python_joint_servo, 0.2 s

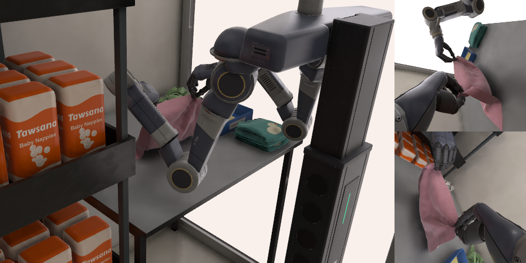R joints 22 19 -43 124 16 -83 -16, 454 -52 993, 37 0 -93, 67 69 27, 0, tips 16 44 122, 22 56 126, 4 54 124, -13 51 122, -28 53 109. L joints 32 24 -7 110 65 -109 -89, 449 195 992, 52 -17 -83, 5 98 -18, 0, tips 16 -44 122, 21 -57 125, 4 -58 125, -13 -53 122, -28 -55 110. Torso joints 594. Base. Camera -556 1014 1560, 61 -66 -44, -71 -70 6
right.servo_j([0.378, 0.340, -0.755, 2.170, 0.286, -1.441, -0.276])
right.gripper.move(0.000)
right.move_thumb(0.016, 0.044, 0.122)
right.move_index(0.022, 0.056, 0.126)
right.move_middle(0.004, 0.054, 0.124)
right.move_ring(-0.013, 0.051, 0.122)
right.move_little(-0.028, 0.053, 0.109)
left.servo_j([0.550, 0.419, -0.123, 1.914, 1.127, -1.901, -1.556])
left.gripper.move(0.000)
left.move_thumb(0.016, -0.044, 0.122)
left.move_index(0.021, -0.057, 0.125)
left.move_middle(0.004, -0.058, 0.125)
left.move_ring(-0.013, -0.053, 0.122)
left.move_little(-0.028, -0.055, 0.110)
torso.move(0.594)
base.move(0.000, 0.000, 0.000)

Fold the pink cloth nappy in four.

right.servo_j([0.385, 0.269, -0.775, 2.190, 0.254, -1.446, -0.295])
right.move_thumb(0.017, 0.059, 0.115)
right.move_index(0.020, 0.044, 0.121)
right.move_middle(0.005, 0.051, 0.122)
right.move_ring(-0.013, 0.052, 0.122)
left.servo_j([0.561, 0.355, -0.123, 1.964, 1.076, -1.911, -1.498])
left.move_thumb(0.017, -0.056, 0.117)
left.move_index(0.020, -0.048, 0.122)
left.move_middle(0.004, -0.053, 0.123)
